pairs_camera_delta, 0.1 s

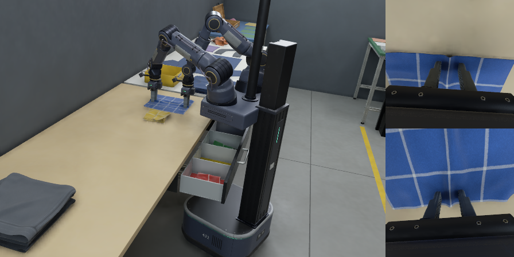R -39 -142 2250, -8 91 42, 29 -38 88, 32. L -241 -183 2300, -9 90 42, 29 -38 88, 31. Base. Camera 1633, 8 -90 -42

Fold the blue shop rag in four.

R: position x=+0 y=+2 z=+1 rotation rx=+0.0 ry=+0.0 rz=+0.1 grip=-1 | L: position x=+1 y=+4 z=+1 rotation rx=-0.1 ry=+0.1 rz=-0.2 grip=-1 | base forward=+0 left=+0 turn_left=+0.0
